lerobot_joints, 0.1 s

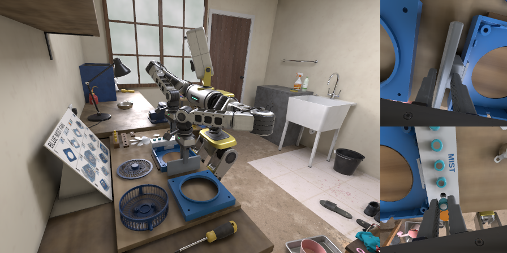R joints 123 -1 -108 111 -62 64 93, 273 65 112, -1 0 -100, 11 -99 0, 14. L joints 123 83 -122 130 -86 89 -134, 312 320 87, -1 0 -100, -2 -100 0, 24. Torso joints 368. Base. Camera 590 959 514, -40 -84 -36, -91 42 3
{"right_j1.pos": 122.8, "right_j2.pos": -1.1, "right_j3.pos": -107.5, "right_j4.pos": 110.7, "right_j5.pos": -62.2, "right_j6.pos": 63.9, "right_j7.pos": 93.4, "right_grip.pos": 13, "left_j1.pos": 123.4, "left_j2.pos": 82.7, "left_j3.pos": -122.0, "left_j4.pos": 130.4, "left_j5.pos": -85.7, "left_j6.pos": 88.7, "left_j7.pos": -134.4, "left_grip.pos": 22, "t1.pos": 368.4, "forward.pos": 0.0, "left.pos": 0.0, "turn_left.pos": 0.0}

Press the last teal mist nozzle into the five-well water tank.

{"right_j1.pos": 122.8, "right_j2.pos": -1.0, "right_j3.pos": -107.5, "right_j4.pos": 110.7, "right_j5.pos": -62.3, "right_j6.pos": 63.9, "right_j7.pos": 93.4, "right_grip.pos": 0, "left_j1.pos": 123.4, "left_j2.pos": 82.8, "left_j3.pos": -122.0, "left_j4.pos": 130.5, "left_j5.pos": -85.7, "left_j6.pos": 88.7, "left_j7.pos": -134.4, "left_grip.pos": 22, "t1.pos": 368.4, "forward.pos": -0.2, "left.pos": 0.0, "turn_left.pos": 0.0}
